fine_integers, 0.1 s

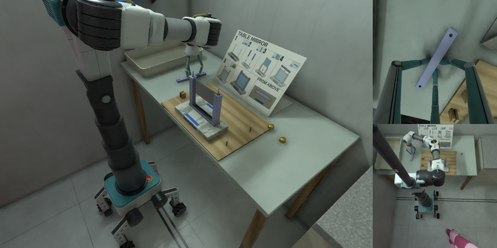R 566 115 854, 0 0 -100, -20 -98 0, 28, tips 0 -22 199, 16 11 198, -17 11 198. Base. Camera -144 -768 1530, 43 58 -69, 79 -61 -2
56628,11519,85368,-31236,3202,14,2809,0,-2230,19875,1556,1086,19797,-1659,1126,19823,0,0,0

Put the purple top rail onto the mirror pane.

56647,11528,85360,-31235,3201,-11,1036,0,-1132,19579,774,338,19552,-937,477,19572,1,6,0
